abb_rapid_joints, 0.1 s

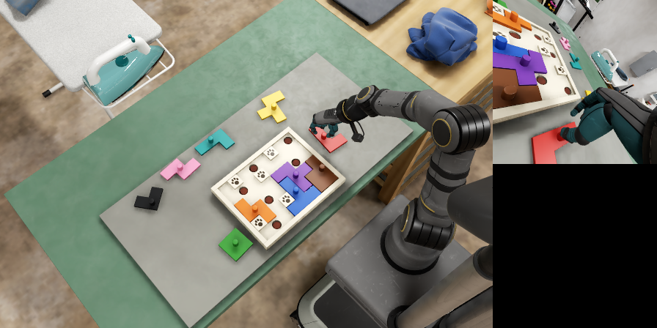R joints 58 18 36 124 48 28 -96, 445 -73 72, 0 0 -100, 86 50 1, 15, tips 12 20 104, 13 58 106, 5 37 62. Torso joints 563. Base. Camera 4 559 1323, 36 -29 -89, -66 -75 -3
MoveAbsJ [58.4,17.7,35.9,123.9,47.5,27.7,-96.1], vmax, fine, tool0;
g_MoveTo 14.8;
Set_thumb [12.4,20.0,104.2];
Set_index [12.6,58.2,105.5];
Set_middle [5.1,36.5,62.0];
Set_torso [563.5];
Set_base [0.0,0.0,0.0];

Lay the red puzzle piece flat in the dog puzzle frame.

MoveAbsJ [58.6,20.0,34.7,123.3,48.9,23.8,-95.2], vmax, fine, tool0;
g_MoveTo 14.4;
Set_thumb [12.3,20.1,104.2];
Set_index [12.4,58.0,105.5];
Set_middle [4.8,37.0,62.0];
Set_base [0.0,-0.1,0.0];
